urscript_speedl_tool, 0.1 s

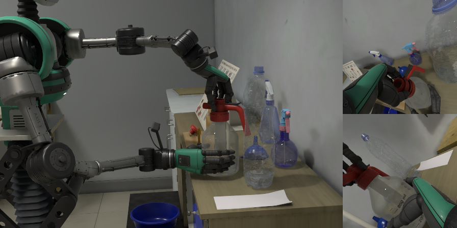R 127 399 1306, 84 0 54, 54 -1 -84, 96, tips 15 -12 123, 21 111 121, 4 110 122, -13 110 120, -28 105 101. L 131 261 1307, 1 100 -1, -83 0 -56, 34, tips 21 -24 124, 21 -73 126, 3 -73 126, -12 -65 122, -28 -67 109. Base. Camera 1331, -1 21 98, 100 5 0

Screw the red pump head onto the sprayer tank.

speedl(in_tool([0.000, 0.000, 0.000, 0.00, 0.00, 0.00]), a=5) # right
rq_move(10) # right
set_thumb([0.000, 0.000, 0.000]) # right
set_index([0.000, 0.000, 0.000]) # right
set_middle([0.000, 0.000, 0.000]) # right
set_ring([0.000, 0.000, 0.000]) # right
set_little([0.000, 0.000, 0.000]) # right
speedl(in_tool([0.005, 0.007, -0.002, -0.07, 0.00, 0.83]), a=5) # left
rq_move(206) # left
set_thumb([0.000, 0.000, 0.000]) # left
set_index([0.000, 0.000, 0.000]) # left
set_middle([0.000, 0.000, 0.000]) # left
set_ring([0.000, 0.000, 0.000]) # left
set_little([0.000, 0.000, 0.000]) # left
set_base([0.000, 0.000, 0.00])
